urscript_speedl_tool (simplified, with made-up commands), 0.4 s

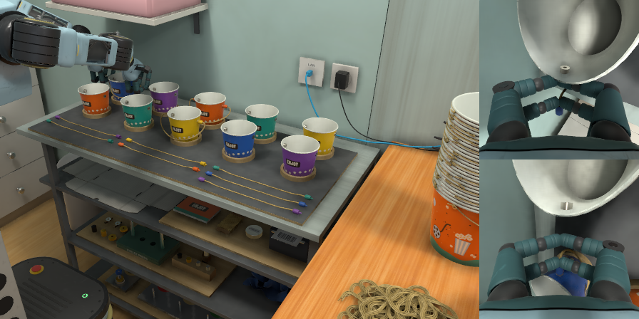R -350 631 1643, 31 85 44, -37 53 -76, 0, tips 19 -3 110, 19 6 111, -19 6 109, -19 -5 109. L -498 622 1728, 26 83 50, -38 56 -74, 0, tips 19 4 110, 19 -7 111, -19 -6 110, -19 7 110. Base. Camera 707, 0 50 87, 100 -1 0

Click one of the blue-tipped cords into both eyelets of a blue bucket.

right: speedl(in_tool([-0.012, -0.001, -0.001, 0.00, -0.01, 0.01]), a=5)
right: rq_move(255)
right: set_thumb([0.000, 0.000, 0.000])
right: set_index([0.000, 0.000, 0.000])
right: set_middle([0.000, 0.000, 0.000])
right: set_ring([0.000, 0.000, 0.000])
left: speedl(in_tool([0.009, -0.001, 0.001, 0.00, 0.00, 0.00]), a=5)
left: rq_move(255)
left: set_thumb([0.000, 0.000, 0.000])
left: set_index([0.000, 0.000, 0.000])
left: set_middle([0.000, 0.000, 0.000])
left: set_ring([0.000, 0.000, 0.000])
set_base([0.000, 0.000, 0.000])
